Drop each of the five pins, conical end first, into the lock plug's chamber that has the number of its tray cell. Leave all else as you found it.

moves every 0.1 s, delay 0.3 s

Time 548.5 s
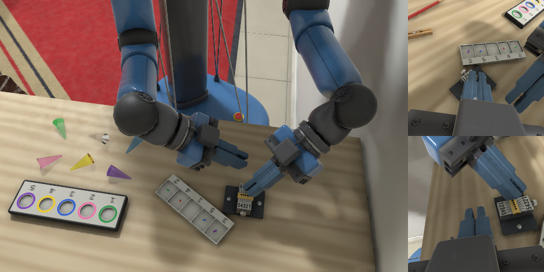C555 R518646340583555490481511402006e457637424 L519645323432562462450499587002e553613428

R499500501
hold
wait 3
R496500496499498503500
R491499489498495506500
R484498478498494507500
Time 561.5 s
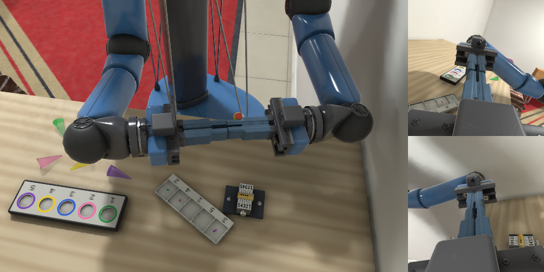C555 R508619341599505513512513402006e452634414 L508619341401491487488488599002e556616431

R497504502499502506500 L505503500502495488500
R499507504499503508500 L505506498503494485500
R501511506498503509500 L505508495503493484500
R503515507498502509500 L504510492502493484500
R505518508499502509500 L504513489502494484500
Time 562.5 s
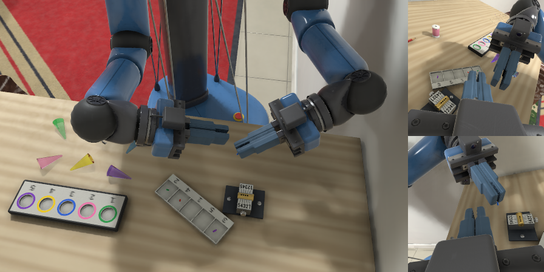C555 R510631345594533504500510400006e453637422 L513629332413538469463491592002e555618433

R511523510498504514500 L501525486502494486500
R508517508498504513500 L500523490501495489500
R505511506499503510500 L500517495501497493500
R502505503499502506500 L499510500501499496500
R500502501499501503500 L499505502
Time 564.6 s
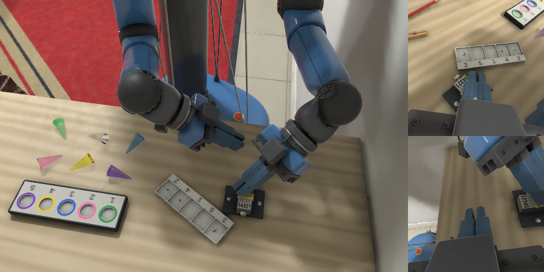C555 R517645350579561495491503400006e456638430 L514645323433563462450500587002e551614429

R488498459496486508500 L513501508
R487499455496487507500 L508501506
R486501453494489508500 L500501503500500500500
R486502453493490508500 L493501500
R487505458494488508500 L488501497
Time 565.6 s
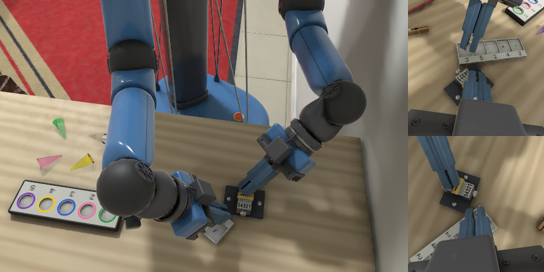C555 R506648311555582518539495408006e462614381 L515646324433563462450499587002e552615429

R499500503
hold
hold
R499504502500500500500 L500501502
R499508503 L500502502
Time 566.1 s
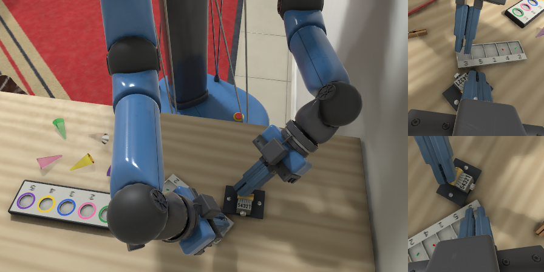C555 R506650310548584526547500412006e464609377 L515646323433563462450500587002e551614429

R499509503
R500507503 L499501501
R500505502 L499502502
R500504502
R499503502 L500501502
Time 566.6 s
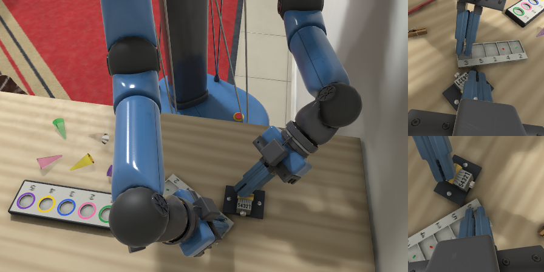C555 R506654310548584526547500412006e464610377 L515647323433563462450500587002e551614429

R499503503
hold
hold
R500501502500500500497 L499501502500499500510
L499501502500499500507
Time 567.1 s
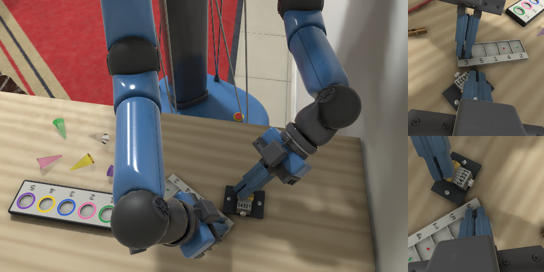C555 R506655310548584526547500412006e464610377 L515647323433563462450500587002e551614429

hold
hold
hold
hold
hold
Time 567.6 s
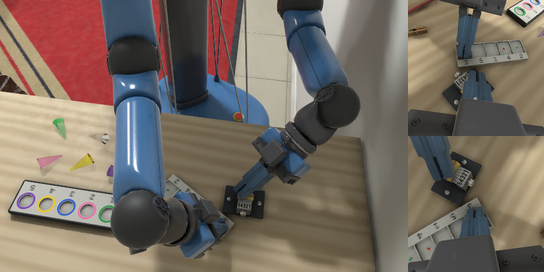C555 R506655310548584526548500412002e464610377 L515647323433563461450500586012e551615429

R499501502500500500506
hold
hold
hold
R500501502
hold
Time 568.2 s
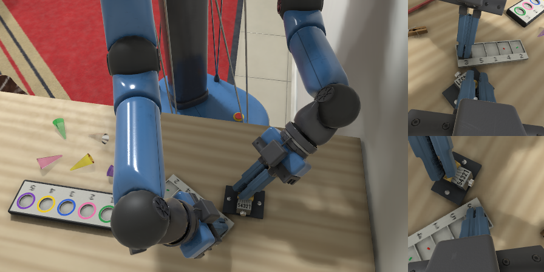C555 R506655310548584526548500412002e464610377 L515647323433563461449500586009e551615429

hold
R500497502 L499497502
R500493502500501500500 L499493502499500500500
R500492502501505500500 L500491501497497498500
R501493502503509501500 L501493502495494496500
R504492502506512501500 L501494502492491495500
R508490501508514501500 L502493502490489493500
R511489501509515501500 L504492502490488492500
R513489501510514501500 L506492501490488493500
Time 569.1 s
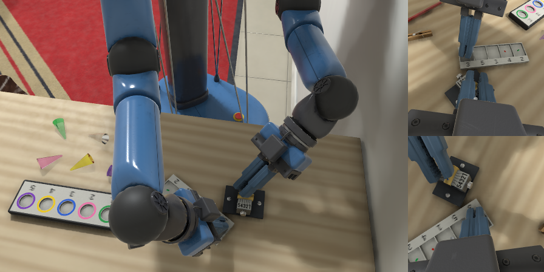C555 R506652310549584524539504408002e464610378 L515644323438563453444506583009e550619434

R515488502511513501500 L507492501489488493500
R517488503512513502500 L508492502489488493500
R519488504513512502500 L508493502490488493500
R519489504513511502500 L510493501490488493500
R519489504514510503500 L510494501490489493500
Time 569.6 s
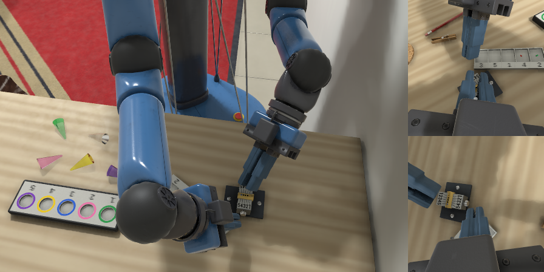C555 R513646310554580526513523403002e466607375 L518639323460559430430530565009e546627446

R520489505514510503500 L510494501490489493500
R521489506513511503500 L511494501490488493500
R521490506513512503500 L512494500490488493500
R521490506512512503500 L512495500490488493500
R520490507512513503500 L512495500489487492500
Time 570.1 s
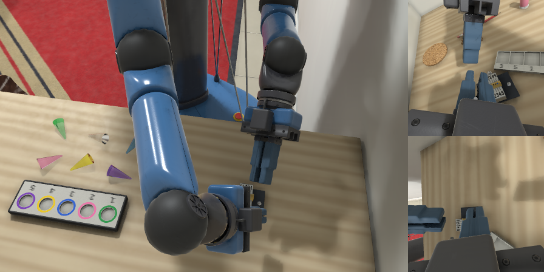C555 R525640311555575535492547412002e472600371 L524636323485548413423550541009e544631454

R519491507511513503500 L511496500489487492500
R517492507511513503500 L510496499489488492500
R515492507512513503500 L511496498490488493500
R513493508512513503500 L510497498490488493500
R510495508511514503500 L509497497489487492500
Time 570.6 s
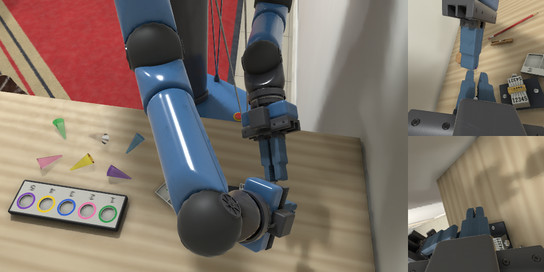C555 R536636312559571538469564430002e476596370 L531633323512530405425566512009e541632457

R507496507511514503500 L508498497489488492500
R504497507510512502500 L506498497490489493500
R502498507509510502500 L505498497491490494500
R500500506507508501500 L502498498493492495500
R498499504505506501500 L501499500496495497500
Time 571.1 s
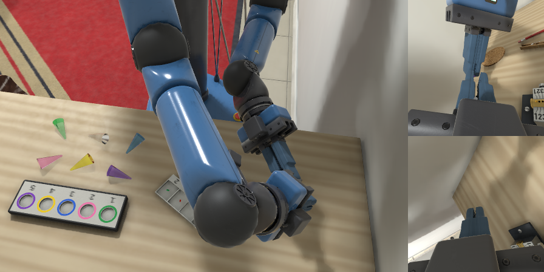C555 R543633314565566538450574456002e477599372 L536632320536508407436575482009e538630453

R498499504 L501499501498497499500
hold
hold
hold
L501500499
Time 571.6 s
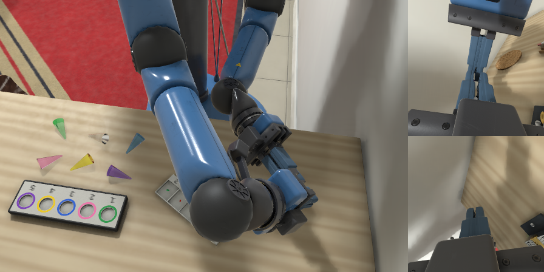C555 R543633315567564537444576469002e477601373 L538631319546498411443576469009e536628450

L503500497500500499500
L503499497
L502500498
hold
L500499501
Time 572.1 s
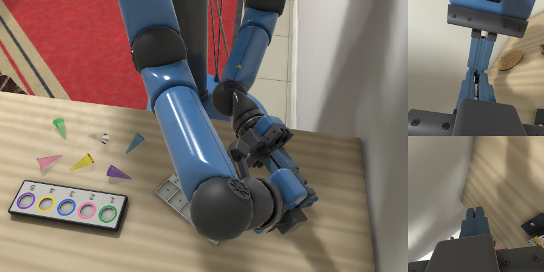C555 R543633315567564537444576469002e477601373 L539631318546497411444577469009e536627449

L500499501500500500497
hold
hold
hold
L500500501500500500497
hold
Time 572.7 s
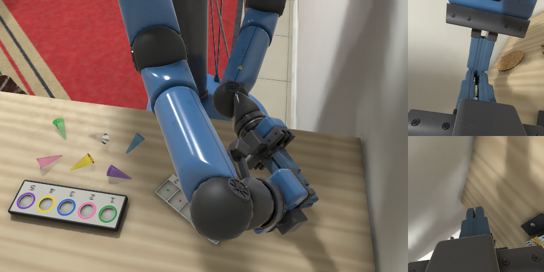C555 R543633315567565536444576469002e477601373 L539631317546498411444577469002e536627448

hold
L500499501500501500509
hold
hold
hold
hold
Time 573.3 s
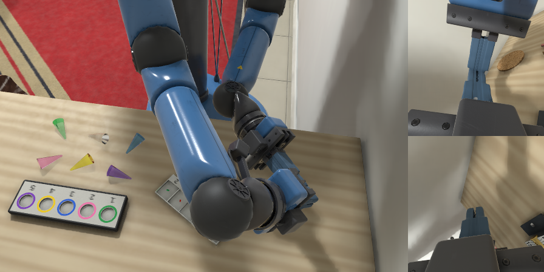C555 R543633315567564536444576469002e477601373 L539631317546498411443577469001e536627448

hold
hold
R499500503500500500510
R499500503500500500506
hold
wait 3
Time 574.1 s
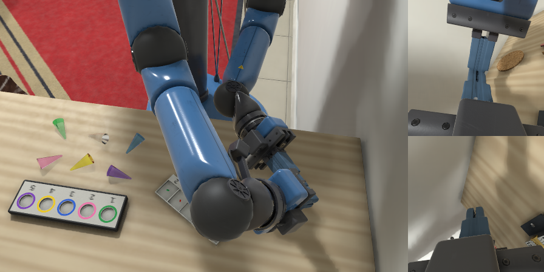C555 R543633315567565536444576469012e477601373 L539631317545498411444577469002e536627448

hold
R500499502 L498500503
R500499500 L497500505500499501500
R500499498497498498500 L497500506502498504500
R497499497493496496500 L497500506504498508500
R491500495489495495500 L495500506505497512500
R485502493487494494500 L492501507507496515500
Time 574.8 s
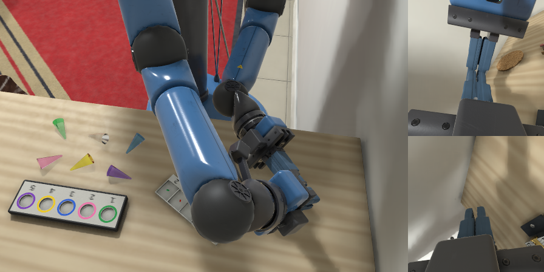C555 R543633314567564537444576468006e477599372 L538631318546499411443576469002e535627449

R479505491486493493500 L488503506508495517500
R475506490486493492500 L487504505508495517500
R472508490486493492500 L486505505508496516500
R472510490486493493500 L485506504508496516500
R473510492486493493500 L485507503508495516500
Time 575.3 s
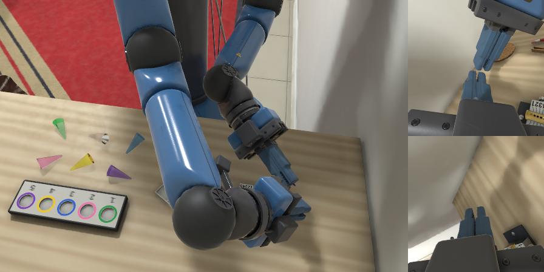C555 R536635309571564530457572446006e472601372 L534632321550522416426562473002e532625447

R475510495485494493500 L485508503508495516500
R477511497485494493500 L485509503508496517500
R480510498486493494500 L485509502508496517500
R484509500486493494500 L487510501508496517500
R487509502486493493500 L488510501508496516500
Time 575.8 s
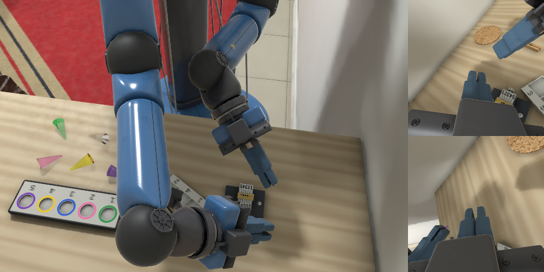C555 R522641303576561523476559423006e463604372 L526636322545549425413541473002e529620441

R491508503486493493500 L490511501508495516500
R494506504486493493500 L492512501508495516500
R497504506487494493500 L494511501507496515500
R498502506489495494500 L496509502506497514500
R499501505492496496500 L499507502505498511500
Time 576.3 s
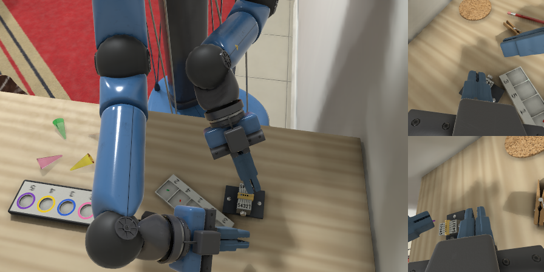C555 R515646301581556518494538408006e459607374 L520641322532571438406516469002e528615434

R500499503494497498500 L500505501503499507500
R500499503497499499500 L500503501501499503500
R499499503499500499500
hold
hold
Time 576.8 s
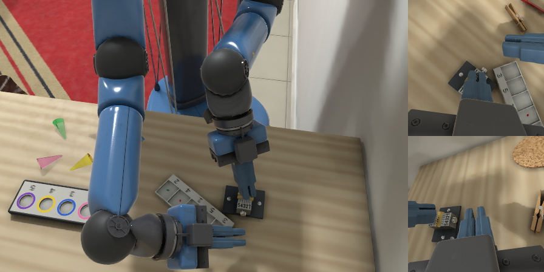C555 R514647302584553516504523403006e458609376 L519645322520582446406500466002e530613431

R500498504
hold
R500499503
hold
hold
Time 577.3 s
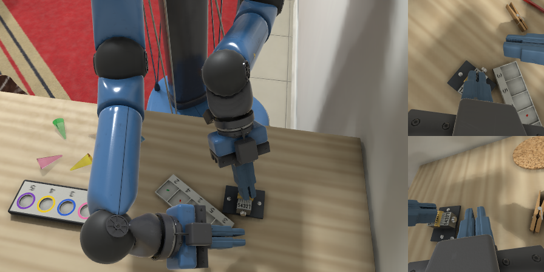C555 R514647303584552516504522403006e458610376 L518646322520582446406500465002e530613431

R496499505499503504500
R492499509497505507500
R484499516497506509500 L500500502
R476497522497507510500
R470497527496507510500 L500501502
R466498531496507510500
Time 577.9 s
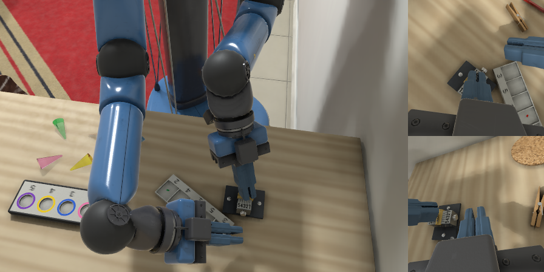C555 R512647305581558510498520402006e457617383 L518646321520582446406500465002e530613431

R463499533497507511500 L500501502
R462501534497507511500 L500501502
R465504531496507511500
R471508525496507511500 L499501502
R480510517497506510500
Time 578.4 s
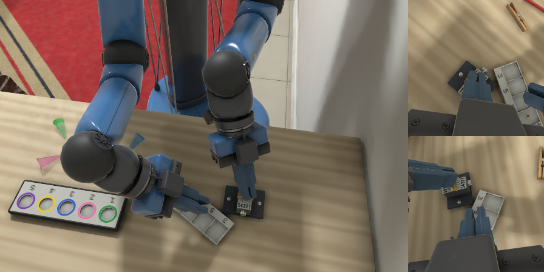C555 R494646320567574495481510402006e453630403 L519646322520582446406500466002e530613431

R490510510498504507500
R496507504499503504500
R499503501500501502500
L500500502
hold
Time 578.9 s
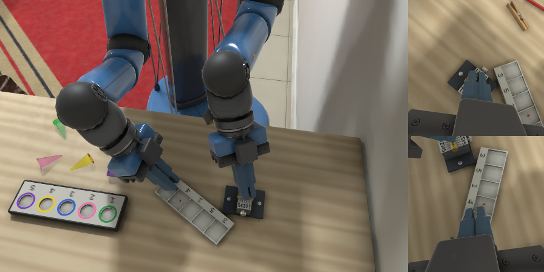C555 R483650329553583483469500405006e453635415 L518646322520582446406500466002e530613431

R499501502
hold
hold
hold
R500505500 L500501501
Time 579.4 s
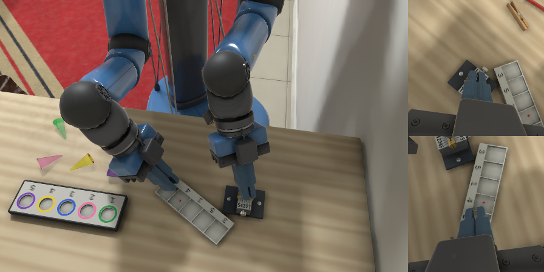C555 R482650329552584483468500405006e453634415 L519646322520582446406500466002e530613431

R500509500 L500502501
R500509501 L500502501
R500508501 L500502502
R500506501 L500502502
R499504501 L499502502
R499504501
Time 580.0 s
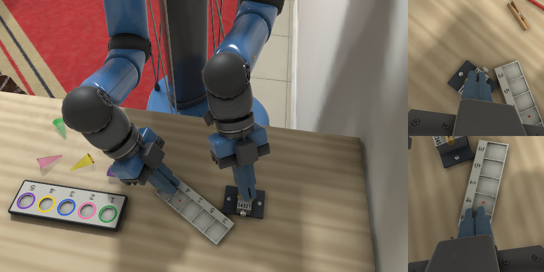C555 R483653329552584483469500405006e453635416 L519647322520582446406500465002e530613431

R499504501 L500501502
L500501502
hold
hold
R499502501500500500497 L500501501501500500510
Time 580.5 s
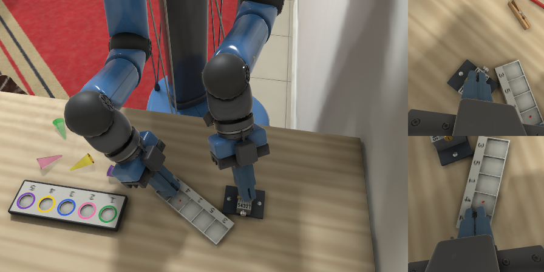C555 R483655329552584483469500405006e453635416 L519648322520582446406500466002e530614431

L500501501501500500507
hold
hold
hold
hold
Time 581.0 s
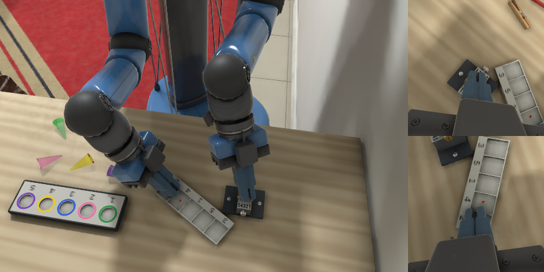C555 R483655329552584483469500405006e453635416 L519648322519582446406500466003e530613431

hold
hold
R500500501
hold
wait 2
R499501501500500500506
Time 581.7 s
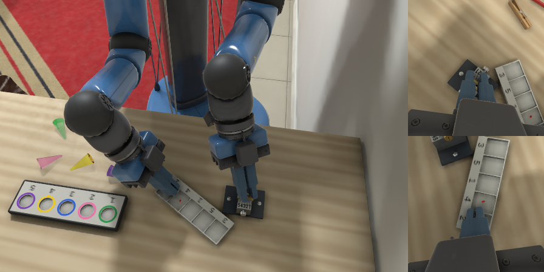C555 R483655329552584483469500405002e453635416 L519648322520582447406500465009e530613431

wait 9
R499501501500500500497
hold
hold
hold
hold
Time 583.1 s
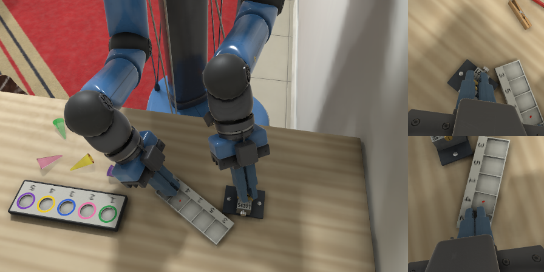C555 R483655329552584483469500405006e453635416 L519648322520582447406500466009e530613431

hold
R500498500 L499497502
R500495500500501500506 L499493502499501499500
R500494500502503499500 L499492501497503497500
R501494499505505498500 L500493501494505493500
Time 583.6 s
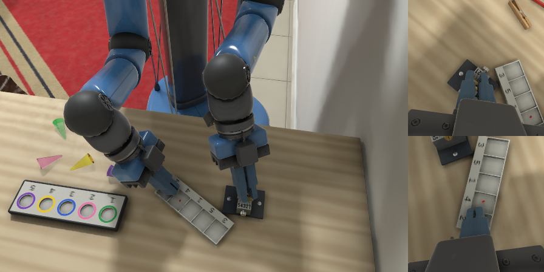C555 R482655329552584483468500405002e453635416 L519647322520582447406500465009e530613431

R504492497508507497500 L500492501491507490500
R508491494511509496500 L499491500490508489500
R512490491511510496500 L500491499489509488500
R516490489511511496500 L501491498488509487500
R521490487512511497500 L502491497488509487500
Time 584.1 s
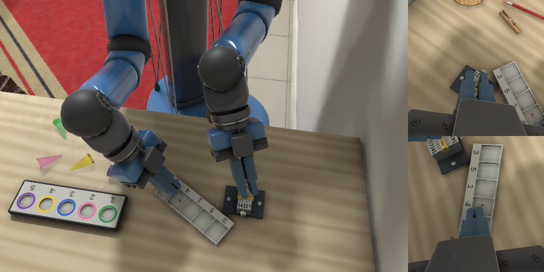C555 R485651327553584487458513410002e453633411 L518643321524572435404509475009e530617436

R524489485512511497500 L502491496489509488500
R527489483513511497500 L502492495489509488500
R529490481514511498500 L503492494489509488500
R531490480515511499500 L504493494489509488500
R532489480515511499500 L504493493489509488500
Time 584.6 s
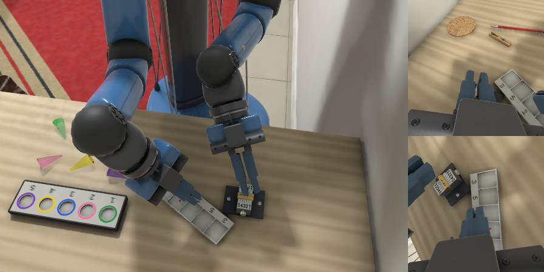C555 R497645319556582495442535426002e457627398 L519638319526550418405528488009e531623443

R532490481514512499500 L504495493490508489500
R531490483514512499500 L504495492490507490500
R529492485514512500500 L504495492491507491500
R526492487514512500500 L504496492492507491500
R522494490514512500500 L504497492493506492500
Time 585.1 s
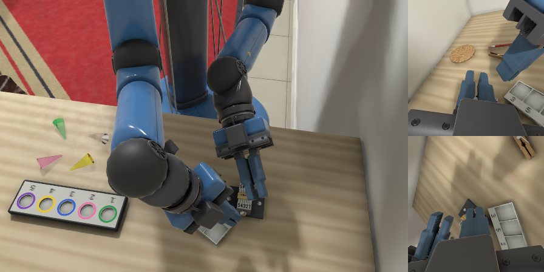C555 R514640307558581507430554453002e465614382 L522634314520528406412547495009e535626447

R518495494514512501500 L502499492494505493500
R512496498513511502500 L502498493495504495500
R507497501512509502500 L502499495496503496500
R503499503509507501500 L501500497
R500499504506505500500 L500500498499501499500
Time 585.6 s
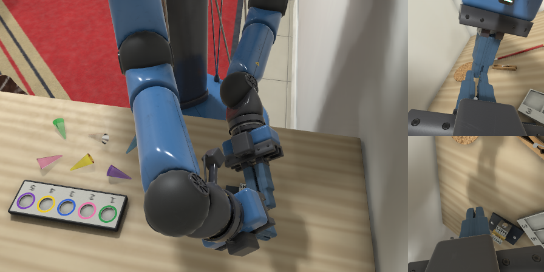C555 R526637302558580516422560485002e471602372 L524633309513514402419558498009e537626446

R499499504
hold
R499499503500500500500
hold
hold
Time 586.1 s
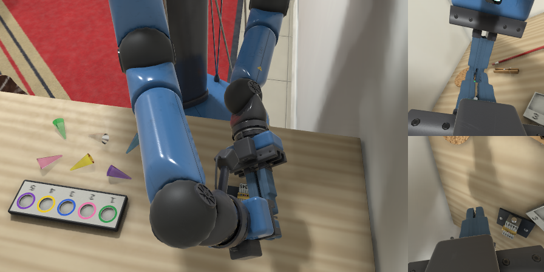C555 R527637302559579520420560498002e472600371 L524633307511512401420560498009e537625445

hold
hold
R500499503
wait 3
L500500499
L501500496
L501499496
L501499497
hold
L500499501
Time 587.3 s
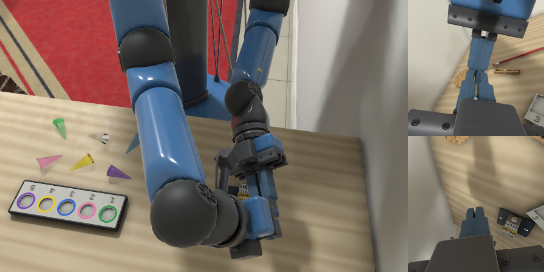C555 R527636302559579520420560498002e472600371 L524633305511512401420560498009e537624443

hold
L500499501499500499497
hold
L500499501500500500500
hold
hold
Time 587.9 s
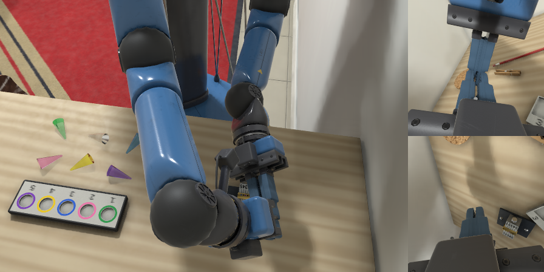C555 R527636302559579519420560498002e472600371 L524633305512511401420560498009e537624443

L500499502500500500497
hold
hold
L500499501
hold
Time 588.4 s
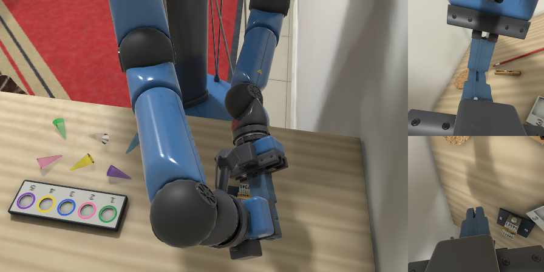C555 R527636302559579519420560498002e472600371 L524633305512512401420560498002e537624443

hold
L500499501500500500509
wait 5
R500499503500500500510
R500499503500500500506
hold
hold
hold
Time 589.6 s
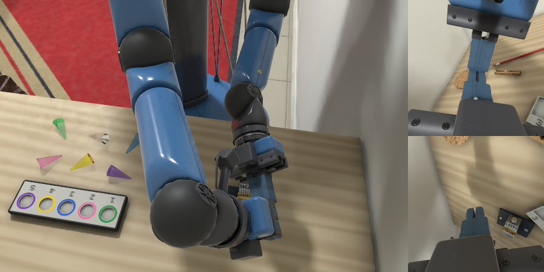C555 R527636302558579519420560498002e472600371 L524633304512512401420560498002e537624443

hold
hold
R499500502 L500499504
R499500500 L500499506
R499500498497500501500 L499499507503503500500
R498500499493501503500 L499499507508505501500
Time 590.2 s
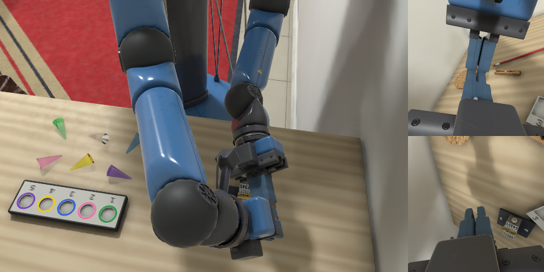C555 R527636302558579519420560498006e472600371 L524633305512512401420560498002e537624443

R495502501489501505500 L499500508511507502500
R493504502488501505500 L498500510512509502500
R490506504487501505500 L496501511513510502500
R486508506486501506500 L495503512514510502500
R483509509486501506500 L494504512514511502500
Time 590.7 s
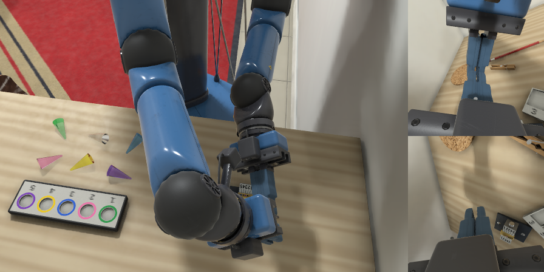C555 R526637300554583509417555491006e472605375 L524633308503524403419558512002e540626446

R480511512486501506500 L494505513515512502500
R479512514486501506500 L493505513515512502500
R478512515485501506500 L493506513515511502500
R477512515485501506500 L493507512515511502500
R477512515486501506500 L494508512516511502500
